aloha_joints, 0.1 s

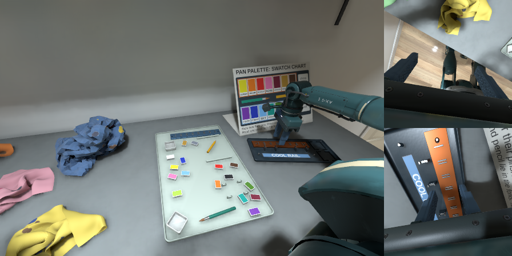R joints 75 85 -84 73 -89 81 -71, 380 -619 44, 0 0 -100, 85 -52 0, 43. L joints -17 128 50 130 135 -86 61, 283 210 283, 0 0 -100, 0 -100 0, 110. Torso joints 334. Base. Head -30 36. Camera 105 -44 478, 70 -40 -59, -50 -87 0
[-0.303, 2.233, 0.880, 2.260, 2.349, -1.498, 1.056, 1.00, 1.311, 1.486, -1.472, 1.275, -1.545, 1.413, -1.237, 0.39, 0.334, 0.000, 0.000, 0.000, -0.523, 0.629]

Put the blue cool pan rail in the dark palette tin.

[-0.304, 2.233, 0.880, 2.259, 2.349, -1.497, 1.056, 1.00, 1.328, 1.439, -1.443, 1.377, -1.584, 1.459, -1.120, 0.39, 0.334, 0.000, 0.000, 0.000, -0.523, 0.629]
